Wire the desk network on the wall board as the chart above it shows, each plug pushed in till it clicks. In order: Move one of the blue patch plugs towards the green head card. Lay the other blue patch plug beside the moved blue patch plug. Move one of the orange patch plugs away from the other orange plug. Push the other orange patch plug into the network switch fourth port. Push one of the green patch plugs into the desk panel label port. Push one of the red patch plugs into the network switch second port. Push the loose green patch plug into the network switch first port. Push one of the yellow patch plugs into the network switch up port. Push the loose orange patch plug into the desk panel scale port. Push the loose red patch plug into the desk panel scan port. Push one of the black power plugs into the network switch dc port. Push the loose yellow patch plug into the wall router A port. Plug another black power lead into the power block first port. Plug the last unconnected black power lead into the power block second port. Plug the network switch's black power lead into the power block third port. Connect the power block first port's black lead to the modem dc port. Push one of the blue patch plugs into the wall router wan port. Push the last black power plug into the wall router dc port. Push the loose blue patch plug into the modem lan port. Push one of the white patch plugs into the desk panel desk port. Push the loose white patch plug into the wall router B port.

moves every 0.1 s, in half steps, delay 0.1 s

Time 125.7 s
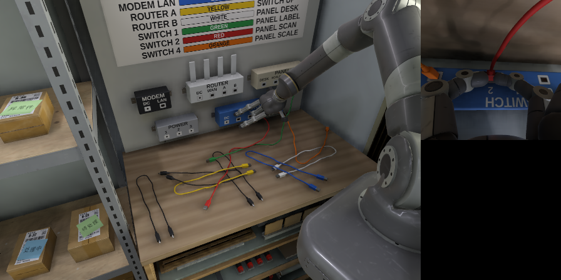C536 R553659513473581551409496458007t500484657i530626656m500514660r470628654e602536412

R492502518r500492507
R495500509r500491508
R498500499
R499500497
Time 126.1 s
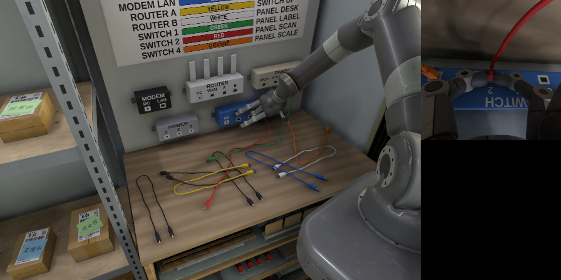C536 R553659513473581552409496458007t500484657i530626656m500514660r470627654e602535412

hold
hold
Rt500510495m500483490r500501500
Rt500500499m500499500
Rt500498500m500501500
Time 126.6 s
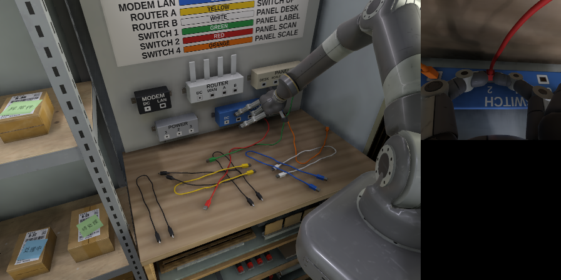C536 R553659513473581552409496458007t500483658i530626656m500513660r470626655e602534412

R500500500t500497500m500503500
Rt500496500m500503499
Rt500492500m500508499r500499501
Rt500489500i500499501m500512499r500498502
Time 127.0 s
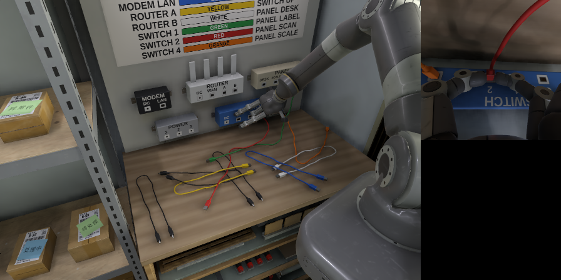C536 R553659512473581552409497459012t500480658i530626656m500516660r470627655e601534412

Rt500492500m500510500r500497503
hold
Rr500497503
Rr500497503
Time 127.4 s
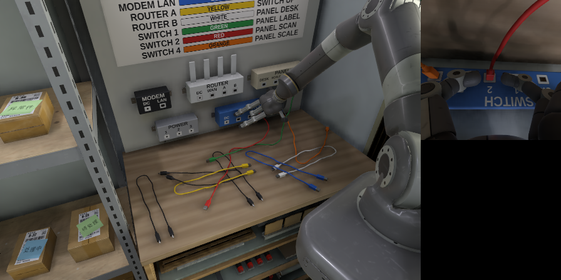C536 R553659512473581552409497458032t500471658i530625657m500527660r470626655e601534412

Rr500496503
hold
Rr500496503
R503498499r500496504
R503494497r500497503
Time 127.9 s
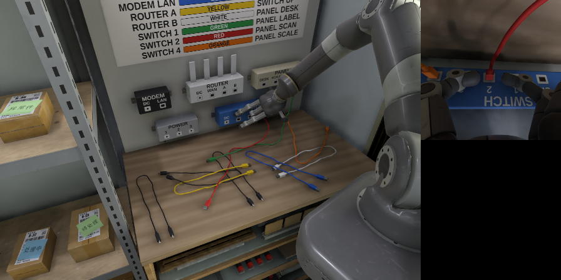C536 R553659512473581552409497458034t500470658i530625657m500528660r470625656e601534412

R506484487r500496504
R511472472
R514462454498500499500r500500501
R515456438496496499500r500502498
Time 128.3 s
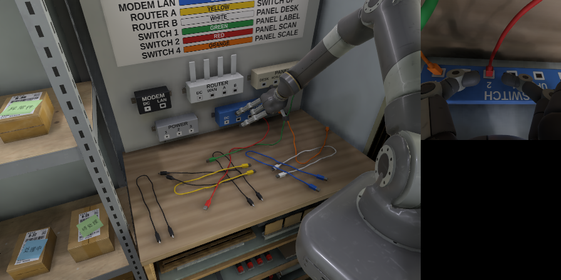C536 R554655509474581552409497459034t500470658i530625657m500528660r470622659e601529409

R501458431494486498500
R474464429490472497500r500503497
R446474433485458493500
R419484439484446491500
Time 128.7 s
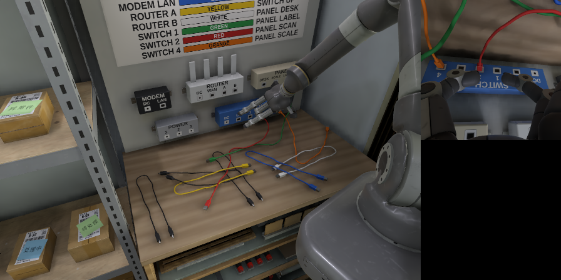C536 R553646494470583546414497450034t500470658i530625657m500528660r470621660e610519401

R403490442483440488500
R399498441483436486500r500504496
R397502441484434484500
R397504441486436483500
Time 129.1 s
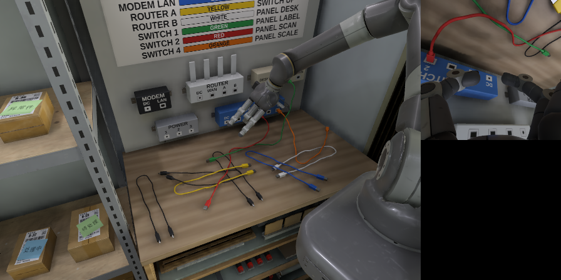C536 R534643480464591521443496418034t500470658i530625657m500528660r470622659e616529404

R399510441489438482500
R404518445493442483500
R413530450495448484500e413534531
R424544455497452484500e414540528
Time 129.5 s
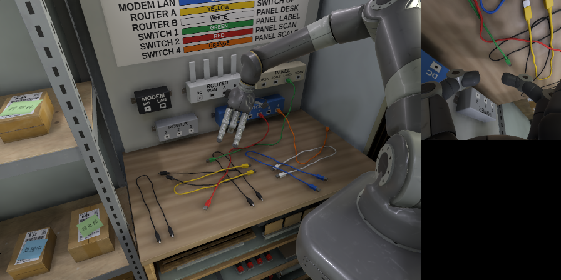C536 R512646467472596498487494401034t500470658i530625657m500528660r470622659e600535413

R433554460498458487500
R442556465500464487500
R454544473501472490500
R468530482502482494500
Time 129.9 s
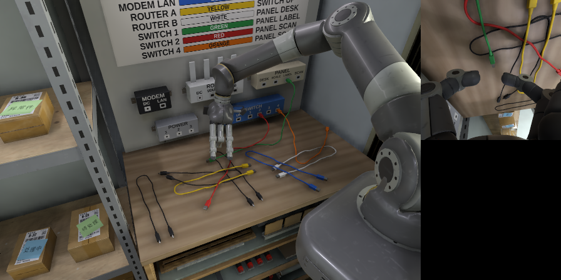C536 R497657458485598489519492402034t500470658i530625657m500528660r470622659e581544418

R484516491501490496500
R495506496
hold
hold
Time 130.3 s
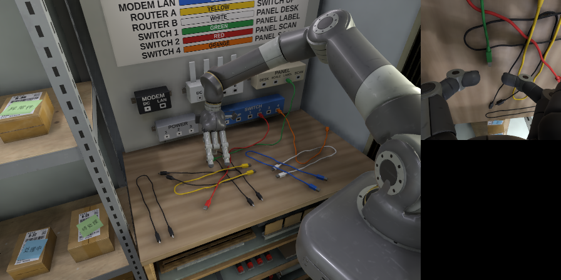C536 R493662455490599488528491404034t500470658i530625657m500528660r470622659e574547418

hold
R503512503501496503500
R504526508503494503500
R507544511506494502500
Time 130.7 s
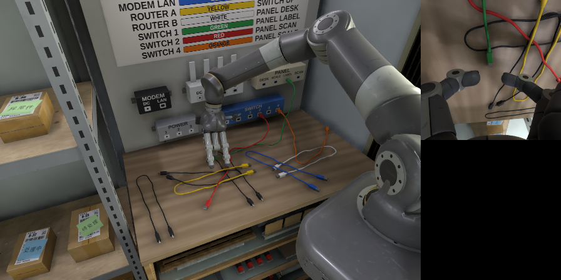C536 R493664456489599489530492405034t500470658i530625657m500528660r470622659e575548418

R507554513508492502500
R504550508505494504500
R503540503
R501524503e501520504
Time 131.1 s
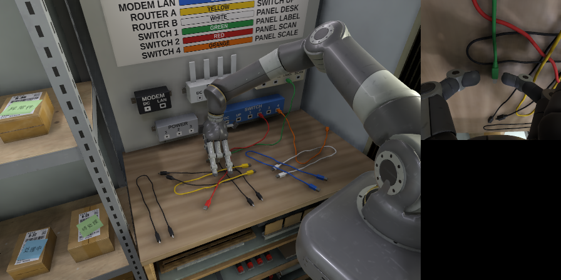C536 R494674458488599492535496406034t500470658i530625657m500528660r470622659e574554420

R499512502e501512503
Re502504501
R499500502
R498496506
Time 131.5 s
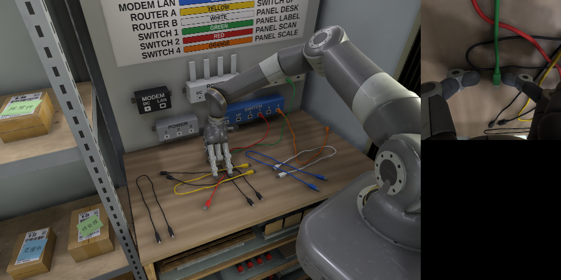C536 R494677459487599492535497406034t500470658i530625657m500528660r470622659e575557420

R496494507
R496494507
R497494510
R497494510
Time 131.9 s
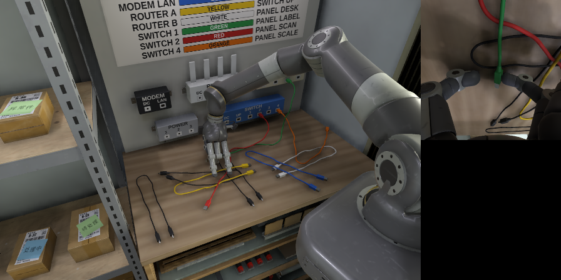C536 R493676460487599492535497406034t500470658i530625657m500528660r470622659e574557420

R498496508
R498498506
hold
R503504497499498497500
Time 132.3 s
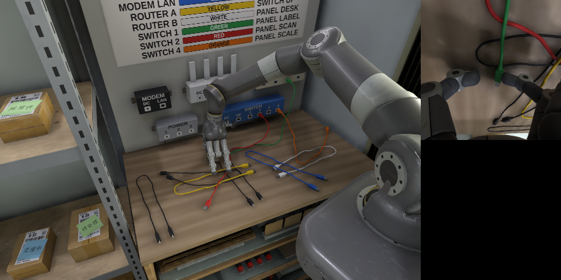C536 R493675462487599492534497406034t500470658i530625657m500528660r470622659e573557420

R507506492495498496500
R509508490494500498500
R509506492494500498500
R506504495496500499500
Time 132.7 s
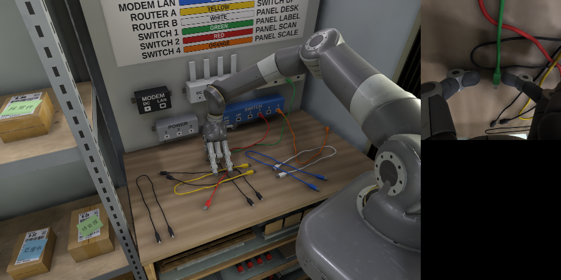C536 R494676460489599488535493407034t500470658i530625657m500528660r470622659e573558420

R501504498
hold
hold
R498500499502500501500
R496500501
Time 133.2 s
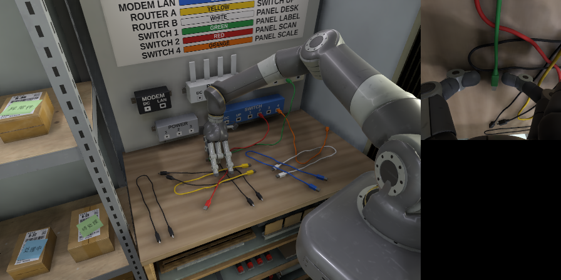C536 R495677460489599488535492407034t500471657i530625657m500528660r470622659e573559420

R496500501504500501500
R495500503504500501500
R496498505
R498496508
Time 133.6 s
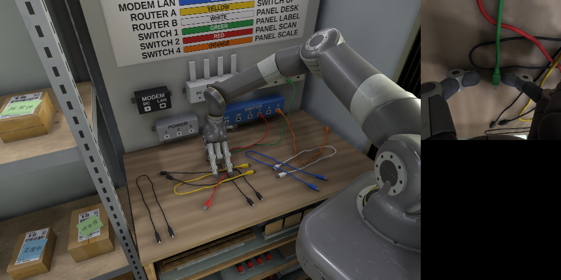C536 R494677460489599490535495406034t500471658i530625657m500528660r470622659e573558420

R498494508
R497492510
R495494509
R496498507
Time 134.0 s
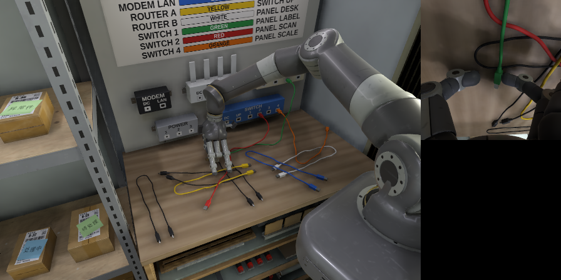C536 R493676462489599490535495406034t500470658i530625657m500528660r470622659e572558420

R498500506
hold
R500500500
hold
